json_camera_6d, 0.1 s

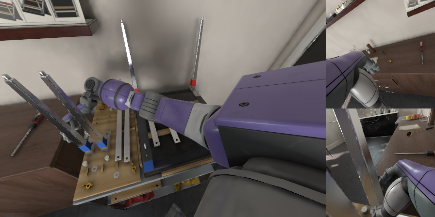R -350 119 450, 17 98 7, -97 18 -18, 42, tips 15 19 124, 24 75 125, 6 76 125, -10 41 66. L -518 84 -169, 0 71 71, 77 46 -46, 96, tips 15 12 123, 21 -106 124, 4 -106 125, -13 -107 122. Base. Head -50 45. Camera 520, 0 -71 -71
{"right": {"position": [-0.350, 0.119, 0.450], "rotation": [0.189, 0.036, -0.981, -0.967, 0.182, -0.180], "gripper": 0.042, "thumb": [0.015, 0.019, 0.124], "index": [0.024, 0.075, 0.125], "middle": [0.006, 0.076, 0.125], "ring": [-0.010, 0.041, 0.066]}, "left": {"position": [-0.518, 0.084, -0.169], "rotation": [0.644, -0.542, 0.540, 0.765, 0.455, -0.456], "gripper": 0.096, "thumb": [0.015, 0.012, 0.123], "index": [0.021, -0.106, 0.124], "middle": [0.004, -0.106, 0.125], "ring": [-0.013, -0.107, 0.122]}, "base": [0.000, 0.000, 0.000], "head": [-0.872, 0.787]}

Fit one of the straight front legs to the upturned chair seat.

{"right": {"position": [-0.349, 0.124, 0.447], "rotation": [0.189, 0.034, -0.981, -0.967, 0.182, -0.180], "gripper": 0.042, "thumb": [0.015, 0.018, 0.124], "index": [0.024, 0.075, 0.125], "middle": [0.007, 0.076, 0.125], "ring": [-0.010, 0.040, 0.065]}, "left": {"position": [-0.517, 0.084, -0.169], "rotation": [0.644, -0.542, 0.540, 0.765, 0.455, -0.456], "gripper": 0.096, "thumb": [0.015, 0.012, 0.123], "index": [0.021, -0.106, 0.124], "middle": [0.004, -0.106, 0.125], "ring": [-0.013, -0.107, 0.122]}, "base": [0.000, 0.000, 0.000], "head": [-0.871, 0.787]}
